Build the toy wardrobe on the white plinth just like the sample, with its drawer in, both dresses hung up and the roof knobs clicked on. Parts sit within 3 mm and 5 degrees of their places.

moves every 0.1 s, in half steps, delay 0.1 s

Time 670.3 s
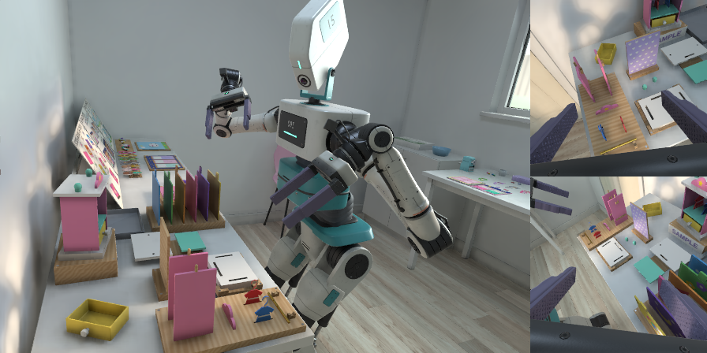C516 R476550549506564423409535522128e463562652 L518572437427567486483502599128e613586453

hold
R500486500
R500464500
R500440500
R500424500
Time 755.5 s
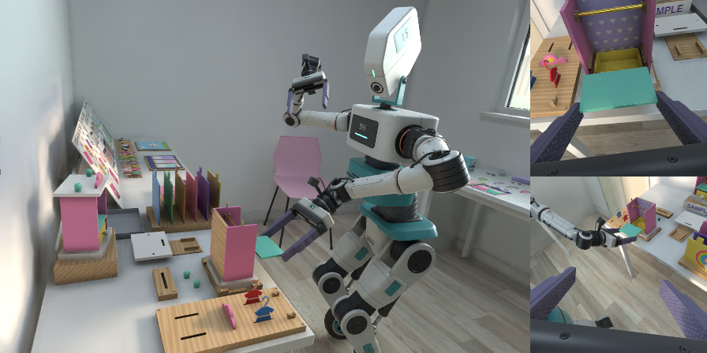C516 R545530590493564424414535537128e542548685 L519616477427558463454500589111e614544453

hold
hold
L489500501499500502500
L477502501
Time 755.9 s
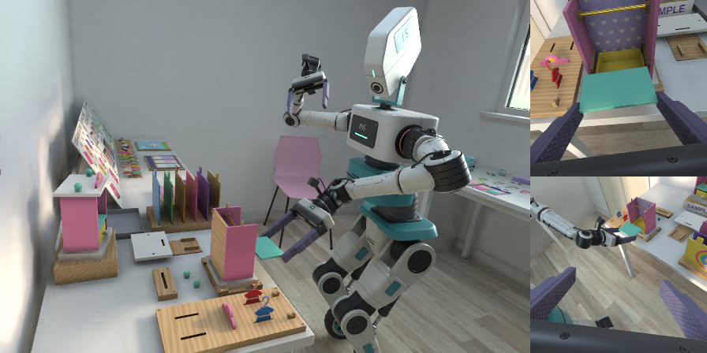C516 R545530590493564424414535537128e542548685 L519616477427558463454500589111e615544453

L473502500
L474500496500502503500
L474500488500506503500
L472500481500510500500
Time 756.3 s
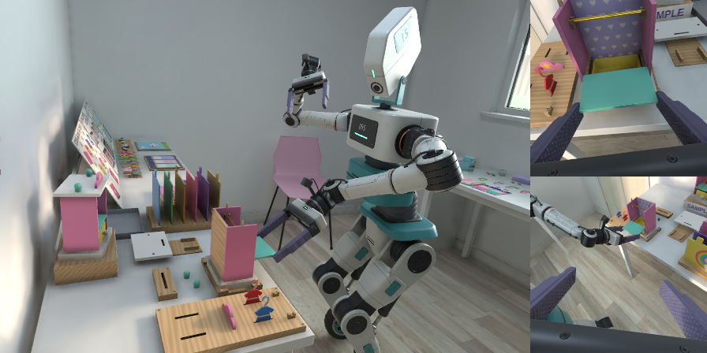C516 R545530590493564424414535537128e542548685 L513617476426557463455500589111e611544454

L465500480500508500500
L461500481
L468504485
L477504490
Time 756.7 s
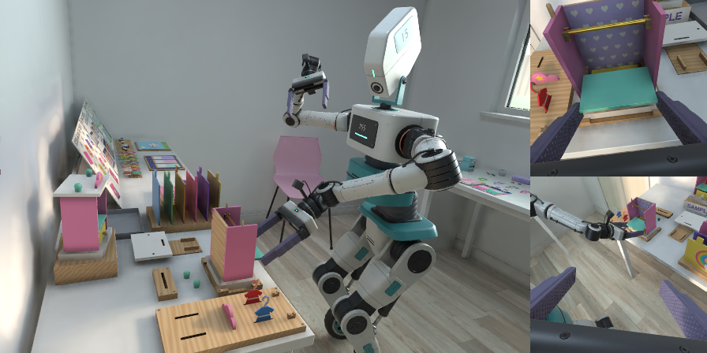C516 R545530590493564424414535537128e542548685 L505617472425557466459500591111e610544454

hold
hold
L500500500
hold
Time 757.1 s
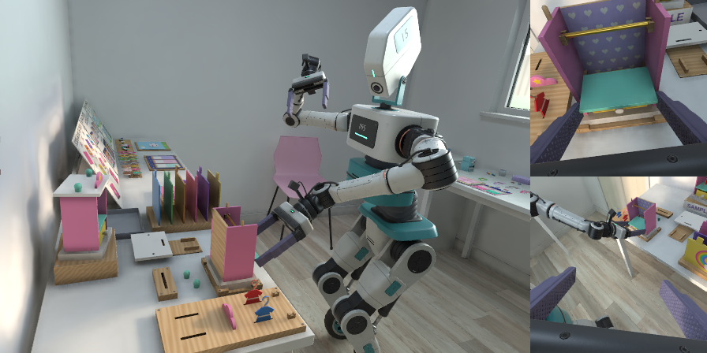C516 R545530590493564424414535537128e542548685 L503617471425557466459500591111e608544455

L500500500500500500517
hold
hold
hold
hold
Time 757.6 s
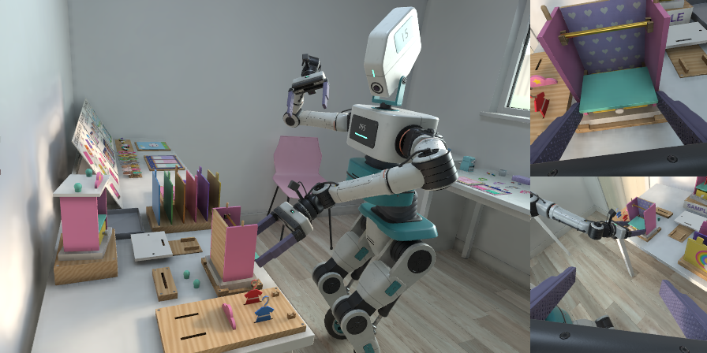C516 R545530590493564424414535537128e542548685 L503617471425557466459500591123e608544455

hold
L503500500
L512500505
L523502510
L528502511500502497500
